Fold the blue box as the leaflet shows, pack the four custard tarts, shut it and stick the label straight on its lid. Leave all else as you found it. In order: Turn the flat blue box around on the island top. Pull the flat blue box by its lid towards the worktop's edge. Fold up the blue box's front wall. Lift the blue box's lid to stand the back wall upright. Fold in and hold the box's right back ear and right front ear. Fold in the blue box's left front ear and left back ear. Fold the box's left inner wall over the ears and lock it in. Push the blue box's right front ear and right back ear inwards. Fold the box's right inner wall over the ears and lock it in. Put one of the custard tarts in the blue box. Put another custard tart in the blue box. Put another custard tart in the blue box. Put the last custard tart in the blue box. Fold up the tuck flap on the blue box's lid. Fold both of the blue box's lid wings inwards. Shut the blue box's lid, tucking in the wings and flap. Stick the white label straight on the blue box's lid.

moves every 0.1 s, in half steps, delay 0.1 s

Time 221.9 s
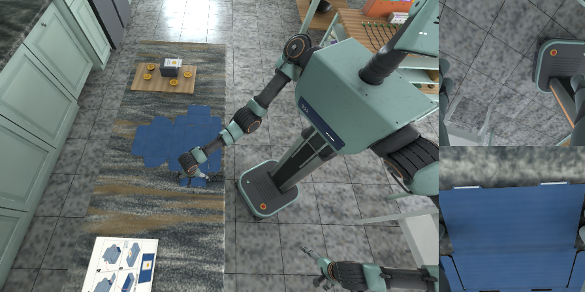C563 R475756329500600500400500502126t500418641i512582642m488582642e539679373 L608734229500600500452500588126t500575645i512426647m488426647e677636235

Rt500508504i500493503m500493503
R505500504
Rt500507504i500494503m500494503
Rt500505502i500497502m500496502
R502502504t500502501i500499501m500498501
R502500504t500503501i500498501m500497501
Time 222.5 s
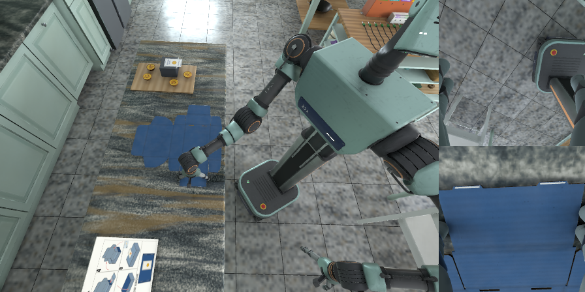C563 R475756329500600500400500502126t500421643i512578644m488578644e539679373 L608734229500600500452500588126t500575645i512426647m488426647e677636235

Rt500504502i500497502m500497502
Rm500497502
Rt500505502
R505502504t500506503i500496502m500495502
hold
Ri500495502
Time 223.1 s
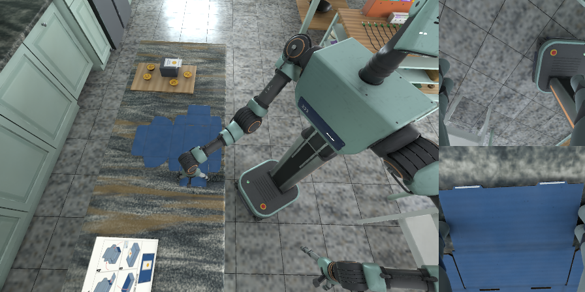C563 R475756329500600500400500502126t500422643i512578645m488578644e539679373 L608734229500600500452500588126t500575645i512426647m488426647e677636235

R502504504
R506506505500496500500
R517508504500486500500
R528508508500476500500
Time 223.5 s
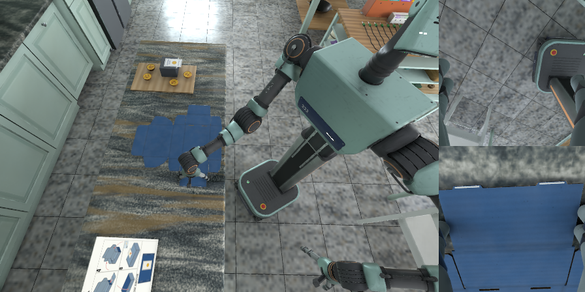C563 R475756329500600500400500501126t500422644i512577645m488577644e539679373 L608734229500600500452500588126t500575645i512426647m488426647e677636235

R531508511500468500500
R530508518501462498500
R523508522501458498500
R519508527500458500500
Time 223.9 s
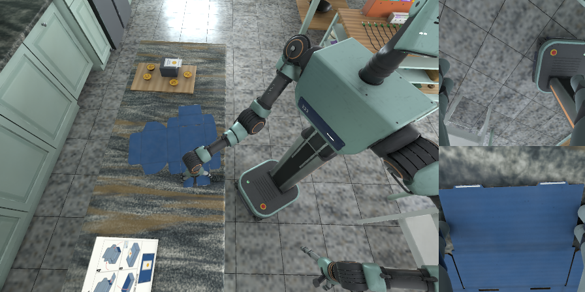C563 R479756330500600500402500481126t500422644i512577645m488578644e544683374 L608734229500600500452500588126t500575645i512426647m488426647e677636235

R522508532500460500500
R528510538500460500500
R535510546501460498500
R539510550501458498500
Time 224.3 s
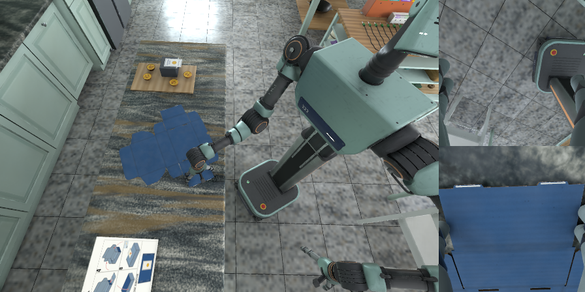C563 R483756335500600499411500454126t500422644i512578645m488578644e550688378 L608734229500600500452500588126t500575645i512426647m488426647e677636235

R541508554500458500500
R538508557500460500500m500494503
R537510564502460501500
R534510564502460501500
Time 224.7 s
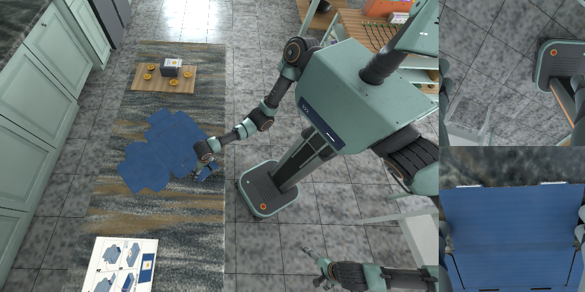C563 R491756344500600499428500431126t500422644i512578645m488578644e559694385 L608734229500600500452500588126t500575645i512426647m488426647e677636235

R535510570500460500500
R534508571498460499500
R533510576500460500500
R530510576500460500500
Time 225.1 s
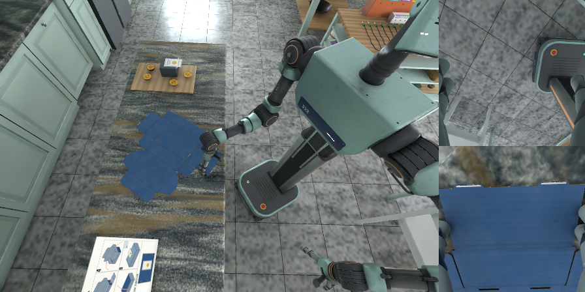C563 R497756357500600500449500414126t500422644i512578645m488578644e566698396 L608734229500600500452500588126t500575645i512426647m488426647e677636235

R530508576501460498500
R528508577500462497500
R526508578498462499500
R524508579500462500500
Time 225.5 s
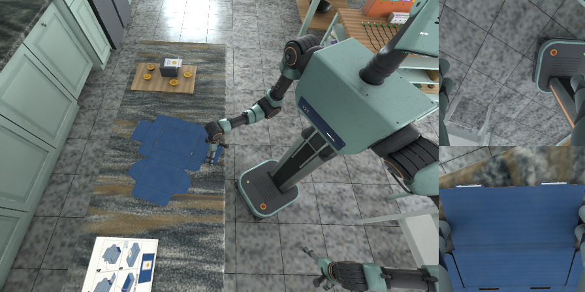C563 R502756371500600500474500403126t500422644i512578644m488578644e572699410 L608734229500600500452500588126t500575645i512426647m488426647e677636235

R520508578500462500500
R511508579500462497500
R499508578500462497500
R489508580501462498500
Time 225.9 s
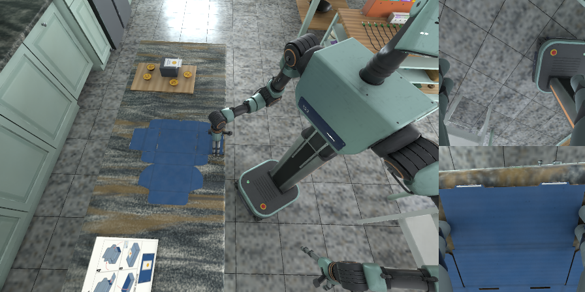C563 R505756386500600500501500400126t500423644i512578644m488578644e574697427 L608734229500600500452500588126t500575645i512426647m488426647e677636235

R483508578500462500500
R482508577498462499500
R480508578500462497500
R479508577501462498500
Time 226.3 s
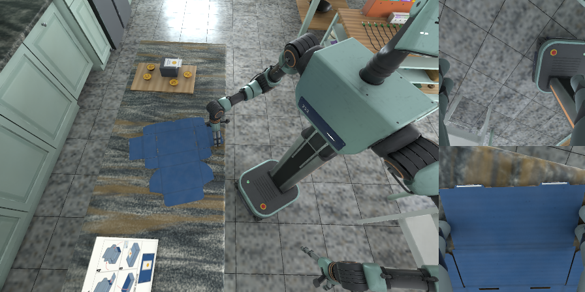C563 R502756401500600500527500404126t500423644i512578644m488578644e569690443 L608734229500600500452500588126t500575645i512426647m488426647e677636235

R476508574500460500500
R474508573500460500500
R474508570500460500500
R472508569501460498500
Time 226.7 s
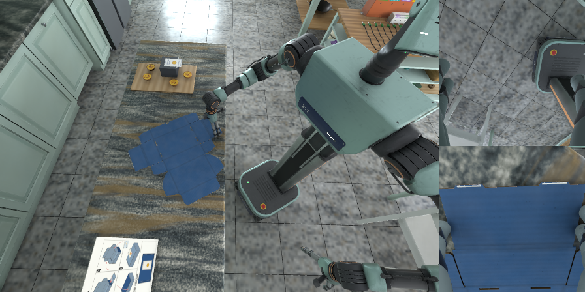C563 R497756415499600500552500414126t500423644i512578644m488579644e563682455 L608734229500600500452500588126t500575645i512426647m488426647e677636235

R471508565501460498500
R468508562501460498500
R466508558500460500500
R466506552500460500500
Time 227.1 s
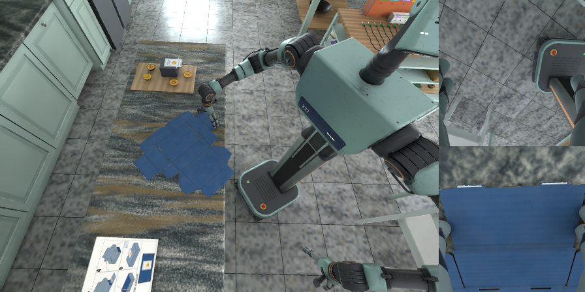C563 R490756427500600500574500432126t500423644i512579644m488579644e558675461 L608734229500600500452500588126t500575645i512426647m488426647e677636235

R467508548500460500500
R469508542500460500500i500493503m500493503
R476506537501460498500
R477506533501458498500
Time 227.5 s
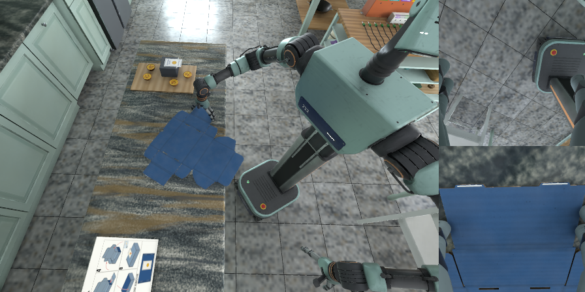C563 R483755436499600500589500455126t500423644i512579644m488579644e554672462 L608734229500600500452500588126t500575645i512426647m488426647e677636235

R476508527500458500500
R475508523500458500500
R466508515500460500500
R462508510500464500500
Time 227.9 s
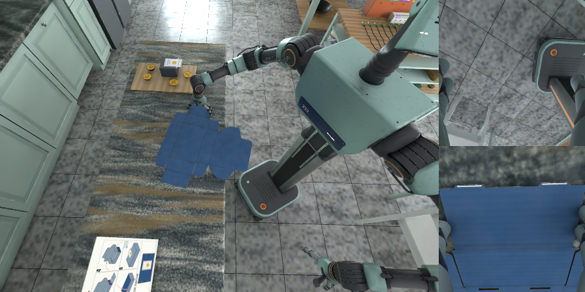C563 R478755442500600500598500482126t500423644i512578644m488578644e551672461 L608734229500600500452500588126t500575645i512426647m488426647e677636235

R476508506500478500500
hold
hold
R502502501t500503502
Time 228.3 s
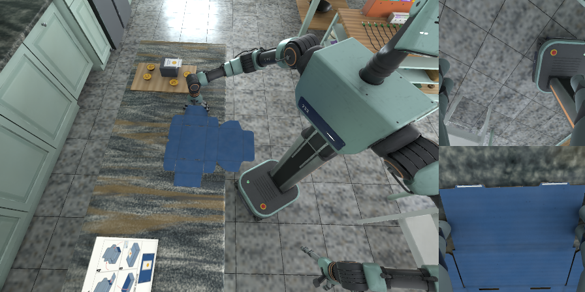C563 R473755443500600500600500497126t500423644i512578644m488579644e547673457 L608734229500600500452500588126t500575645i512426647m488426647e677636235

R500494500t500502500i500497501m500497501
R499474502t500500499i500501500m500501500
R502454501t500498499i500503498m500503498
R504440501t500493497i500506497m500506497
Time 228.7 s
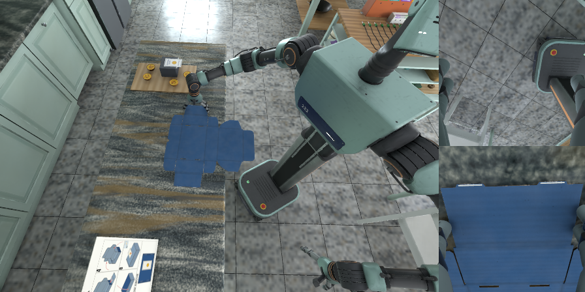C563 R473753443500600500600500498126t500424644i512576645m488577645e547672459 L608733229500600500452500588126t500575645i512426647m488426647e677636235

R506440500t500494497
R503462500i500503498m500503498
R503486500i500501499m500501499
R500498500
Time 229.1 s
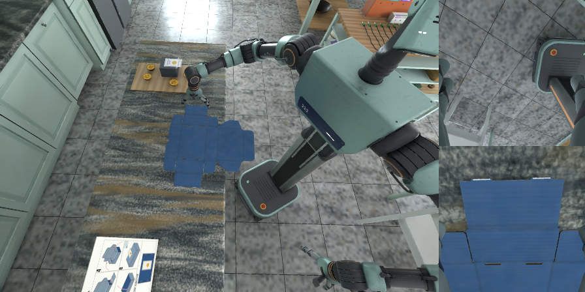C563 R473743443500600500600500498126t500418641i512582642m488582642e547664465 L608733229500600500452500588126t500575645i512426647m488426647e677636235

hold
Rt500494497i500494504m500494504
Rt500489493i500488504m500488504
Rt500488492i500481507m500481507
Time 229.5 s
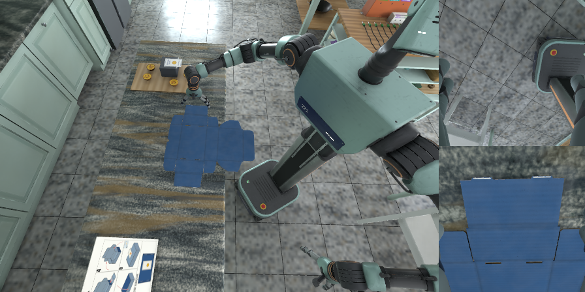C563 R473743443500600500600500498126t500416640i512581642m488581642e547664465 L608733229500600500452500588126t500575645i512426647m488426647e677636235

Ri500481506m500481506
Ri500480505m500480505
Ri500480504m500480504
Ri500480502m500480502
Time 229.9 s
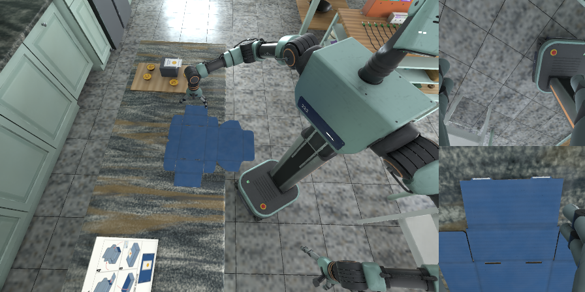C563 R473743443500600500600500498126t500405633i512560650m488561650e547664465 L608733229500600500452500588126t500575645i512426647m488426647e677636235

Ri500480501m500480501
Ri500480500m500480500
Ri500480499m500480499
Ri500481497m500481497
